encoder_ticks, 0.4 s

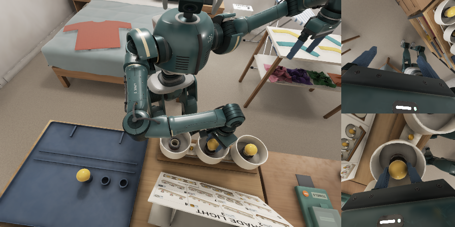R joints 78 24 -77 97 -100 100 155, 450 -66 122, 0 -2 -100, -99 -12 0, 47. L joints 149 63 -112 102 -57 115 -139, 350 331 402, 0 0 -100, 0 -100 0, 110. Torso joints 436. Base. Camera 609 -397 736, -50 31 -81, 45 89 7
2941,2322,1166,3157,910,3183,3809,47,3746,2760,770,3206,1397,3354,470,110,436,0,0,2048

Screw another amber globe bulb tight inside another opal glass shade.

2941,2322,1166,3156,910,3183,3809,66,3746,2760,770,3206,1398,3354,470,110,436,0,0,2048
